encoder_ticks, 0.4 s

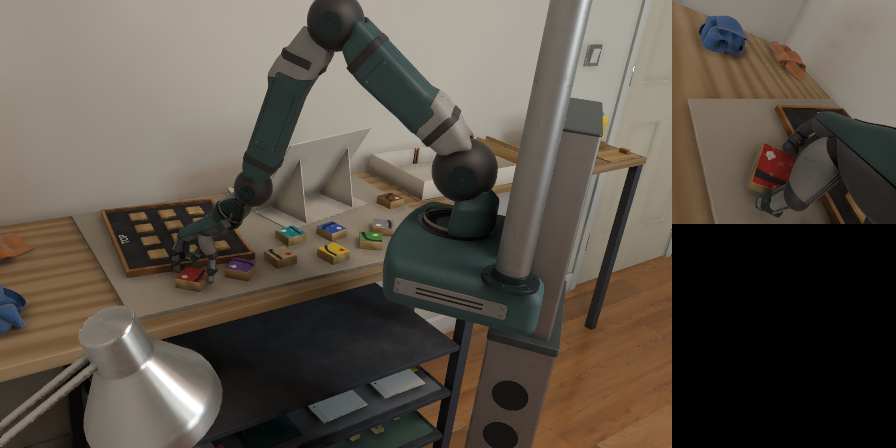R joints -6 42 121 -21 13, 569 77 37, 1 14 -99, 100 -7 0, 45, tips 15 6 124, 15 87 125, 6 44 74. Torso joints 660. Base. Camera -82 1109 708, 29 -86 -41, -93 -35 8
1979,2528,3422,1814,2195,45,15,6,124,15,87,125,6,44,74,660,0,0,2048

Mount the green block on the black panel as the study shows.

1996,2427,3464,1955,2023,45,15,5,125,15,88,125,6,44,73,660,0,0,2048
